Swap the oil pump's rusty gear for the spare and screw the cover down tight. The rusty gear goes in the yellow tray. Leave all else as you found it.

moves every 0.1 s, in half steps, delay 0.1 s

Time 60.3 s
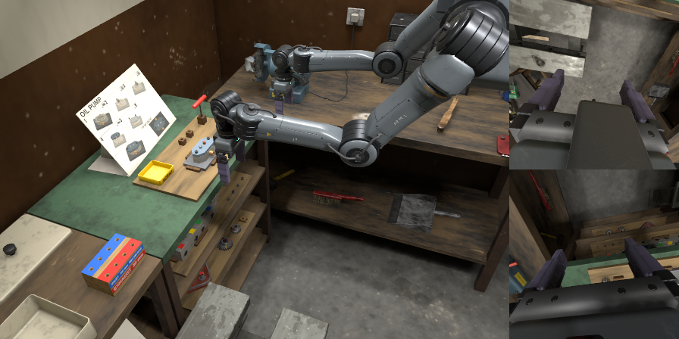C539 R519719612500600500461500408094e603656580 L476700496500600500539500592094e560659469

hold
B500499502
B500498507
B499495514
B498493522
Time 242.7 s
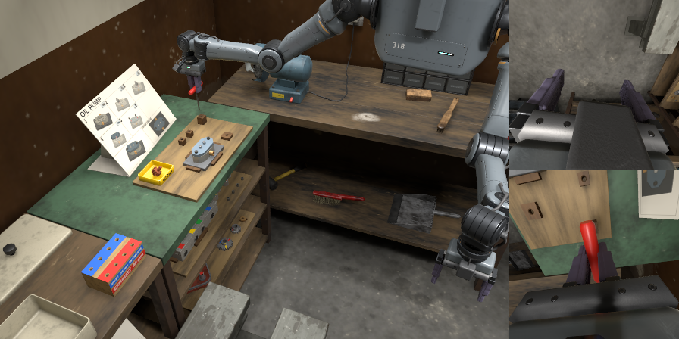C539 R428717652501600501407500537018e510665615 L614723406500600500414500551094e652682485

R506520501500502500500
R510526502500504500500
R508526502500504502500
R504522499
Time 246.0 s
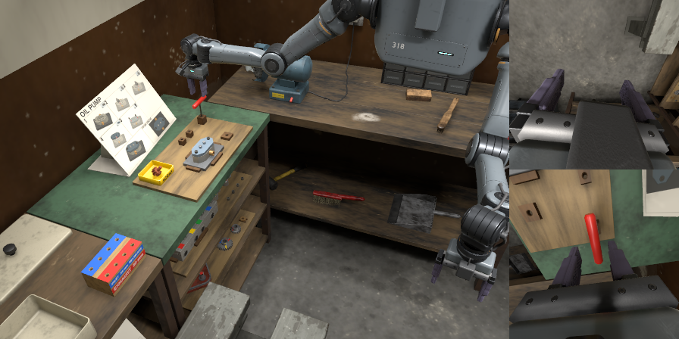C539 R431719652499600500408499539045e513669614 L613723406500600500414500551094e652682485

R567480469
R558492475
R537496484e532526489
R516496492
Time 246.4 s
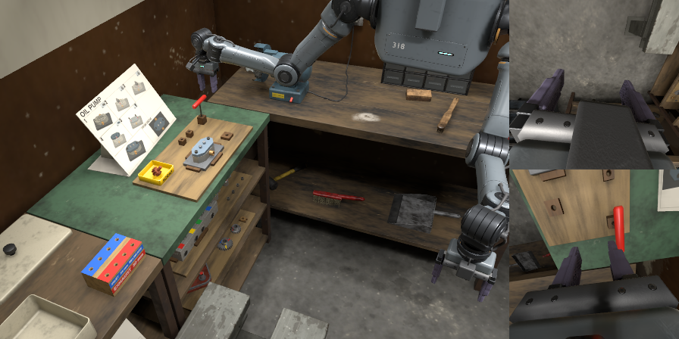C539 R444714646500600500408500539045e524679613 L614723406500600500414500551094e652682485

hold
hold
hold
hold
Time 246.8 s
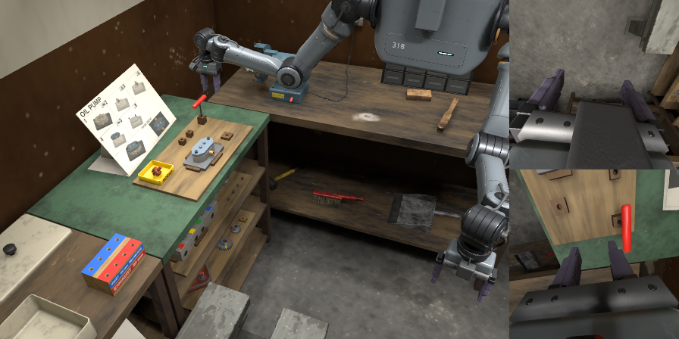C539 R446713645500600500408500539045e526680611 L614723406500600500414500551094e652682485

hold
hold
hold
hold
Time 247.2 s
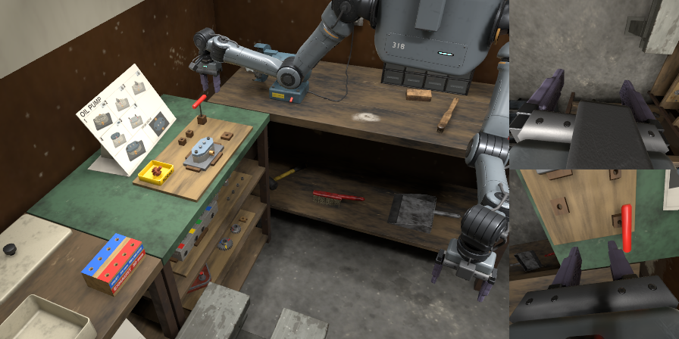C539 R446713645500600500408501539045e526680611 L614723406500600500414500551094e652682485

hold
hold
hold
hold
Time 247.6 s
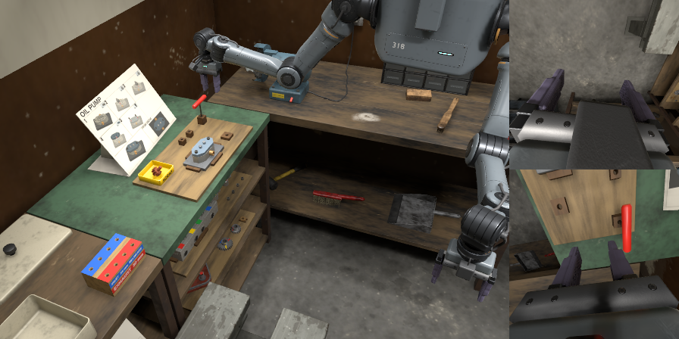C539 R446713645500600500408501539045e526680611 L614723406500600500414500551094e652682485

done
